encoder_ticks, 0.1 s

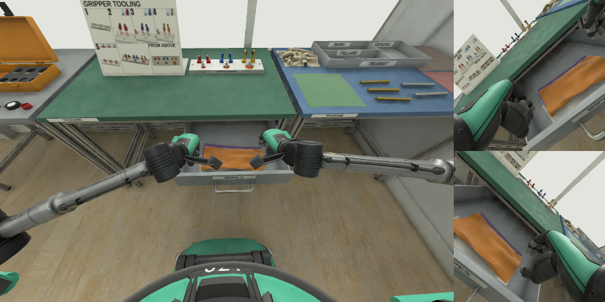R joints 75 67 -95 135 13 -64 81, 444 -156 813, 21 -1 -98, 97 13 21, 29, tips 15 25 124, 21 69 125, 4 69 125, -12 69 121, -27 71 109. L joints 41 47 -61 133 10 -81 64, 430 83 815, 14 -1 -99, -98 13 -14, 0, tips 21 -44 80, 18 -48 124, 6 -43 75, -10 -40 66, -22 -38 60. Torso joints 211. Base. Head -3 46. Camera 143 -4 1249, 57 -3 -82, -5 -100 1
2899,2807,961,3588,2193,1315,2972,29,15,25,124,21,69,125,4,69,125,-12,69,121,-27,71,109,2518,2580,1355,3562,2166,1126,2771,0,21,-44,80,18,-48,124,6,-43,75,-10,-40,66,-22,-38,60,211,0,0,2048,2015,2568

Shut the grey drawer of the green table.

2900,2801,962,3577,2200,1319,2969,29,15,25,124,21,69,125,4,69,125,-13,68,121,-27,71,109,2521,2577,1356,3552,2172,1131,2767,0,21,-44,81,17,-48,124,6,-43,75,-10,-40,66,-22,-39,60,211,-16,0,2048,2015,2569
